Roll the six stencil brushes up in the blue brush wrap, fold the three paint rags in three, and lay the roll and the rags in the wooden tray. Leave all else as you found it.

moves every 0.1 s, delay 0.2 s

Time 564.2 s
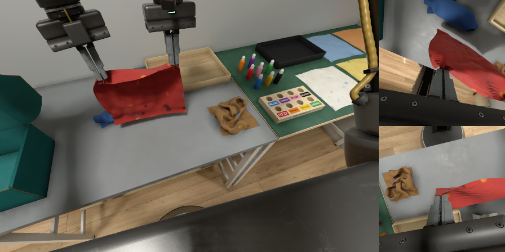C555 R489562348503598479406495467002e539486322 L445562332512598482584500554002e404487288 E486555

hold
hold
hold
hold
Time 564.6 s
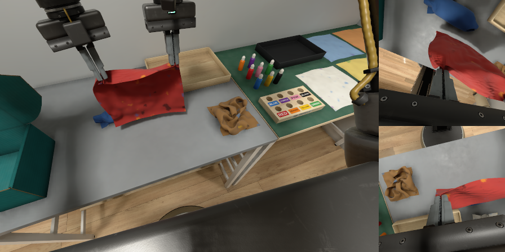C555 R489562348503598479406495467002e539486322 L445562332512598482584500554002e404487288 E486555

hold
R500508500 L499508500
R501517499 L500517499
R502523496501500501500 L502523495501500500500e489511503
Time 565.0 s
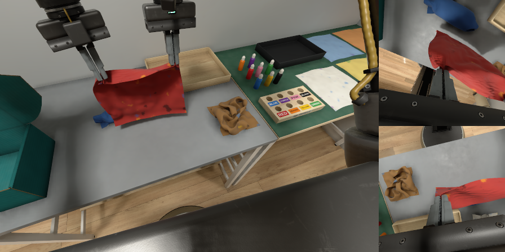C555 R489563348503598479406495467002e539487322 L445563332512598482584500554002e404487289 E486555

R504524491 L504524491502500500500
R506522484502500501500 L506521484502500501500
R507518480503500501500e522505509 L507518480503500501500
R508516479503500501500 L508517479503500501500
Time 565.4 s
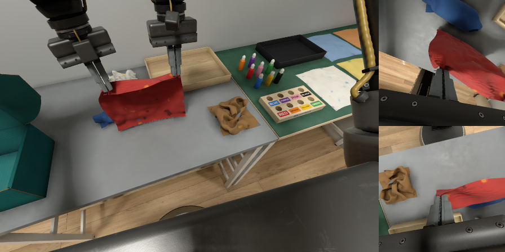C555 R491572344502598481406495467002e546491327 L447572328511598484585499553002e399491289 E486555

R508517478503500501500 L508517478503500501500
R508518478502500501500 L508517479502500501500
R508517479502500502500 L508517479502500501500
R508517479503500502500 L507517479503500501500
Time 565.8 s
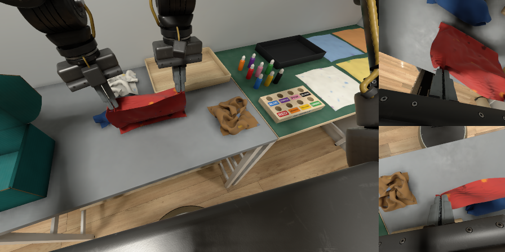C555 R494579336500599485406495467002e553494330 L450579320509599488585498553002e394495290 E486555

R508517479503500501500 L508517479503500501500
R508517479503500501500 L508517479503500501500
R507517479503500501500 L507518479503500501500
R508518479503500501500 L507518479503500501500e503503504
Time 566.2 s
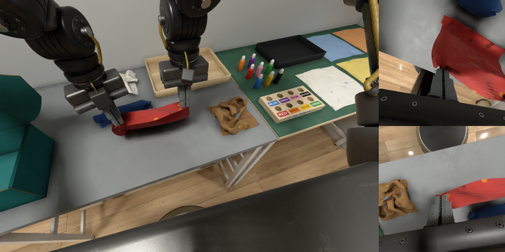C555 R497586328498599489406495466002e558497333 L453586312508599492585497553002e393497291 E486555

R508517480503500501500 L508517479503500501500
R508517480503500501500e499504502 L508517479503500501500
R508517479503500501500 L508517479503500501500
R507516481503500501500 L507516481503500501500
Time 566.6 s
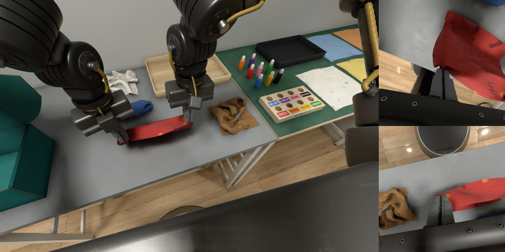C555 R500593319497600494406495466002e558500334 L456593303506600497585496553002e395499293 E486555

R506514484503500501500 L506513484503500501500
R504511487502500501500 L505511487
R503508491 L503508491
R500504500499500500500 L500504500
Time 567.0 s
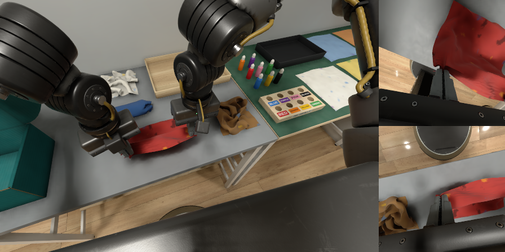C555 R502599313495600498406495466002e556501335 L458598296505600501585495553002e400501297 E486555

R497501509498500499500 L496501510498500499500
R494499517497500499500 L493499517497500499500
R493499520497500499500 L492499519497500499500
R492499521497500499500 L492499520497500499500
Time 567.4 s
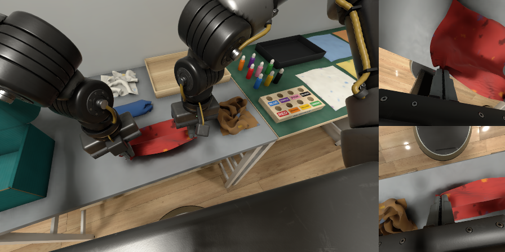C555 R501600315496600496406495466002e556503336 L457599299506600499585496553002e397503297 E486555

R493499520497500498500 L493499520497500499500
R493499520496500498500 L493499520497500499500
R492499520496500499500e495501501 L492499521496499498500e495503499
R492500520497500499500 L492500521496499498500
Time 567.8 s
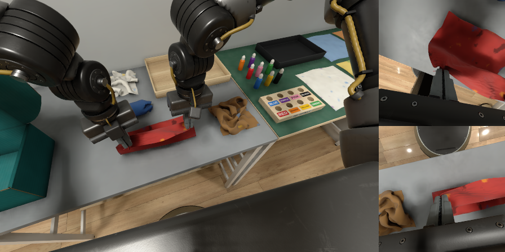C555 R498599323498600490406495466002e556505337 L454599307507600494585497553002e394505297 E486555

R493500520497500499500 L492500521497500499500
R493501520497500499500 L493501520497500499500
R492501521497500499500 L493502520497500499500
R492503520497500498500 L493503520497500499500
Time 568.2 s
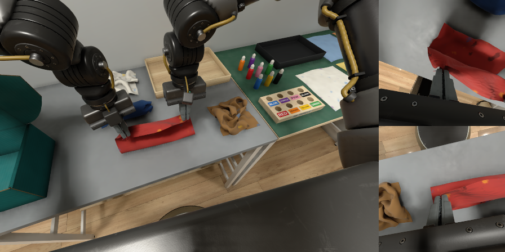C555 R495600332500599485406495467002e554507338 L451599315509599489584498553002e393507297 E486555

R493504520496500498500 L492504520497500499500
R493505519496500499500 L492504520496500499500
R493505520497501499500 L492505520497500499500
R493507519497500499500 L493507519497500499500
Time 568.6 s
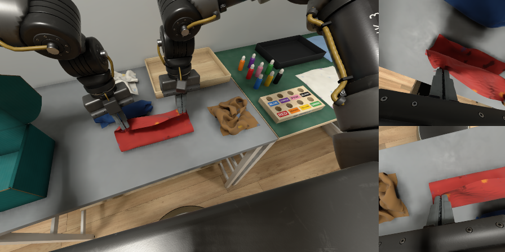C555 R492601340502598480406495467002e548509339 L448601324511598483584500554002e394510299 E486555

R493508519497500499500 L493508518497500499500
R493509517498500499500 L493509517497500499500
R494509516498500499500 L494509516498500499500
R495508513 L496508513
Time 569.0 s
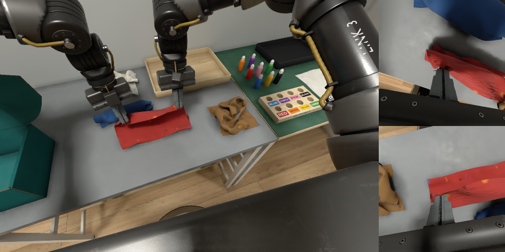C555 R490604347503597476406495467002e542513339 L445604331513597479585501553002e397513302 E486555

R497506510499500499500 L497506510499500499500
L498503506
R500501502
hold
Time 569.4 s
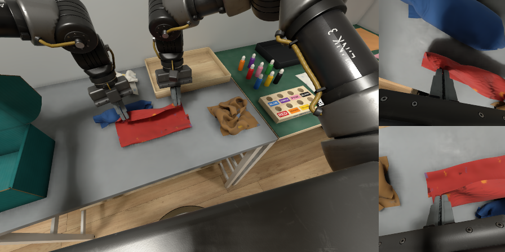C555 R488607352504596474406495467002e537516338 L444607335514596477585501553002e399516304 E486555

hold
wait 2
R500498499 L500499499
R500492499 L500492499
R499484499501500501500 L500484499501500501500
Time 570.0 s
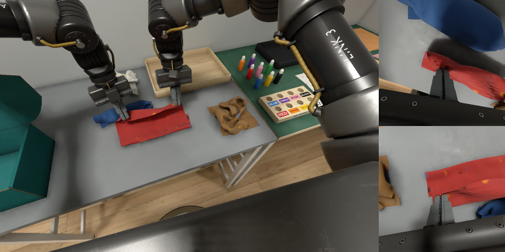C555 R488607352504597474406495467002e537516338 L444607335514596477585500553002e398516304 E486555

R499476499502500501500 L500476499502501501500e502480492
R500471499502500501500 L500471498503502501500
R500468499502500501500 L499467499
R499467500502500501500 L499467500502501500500
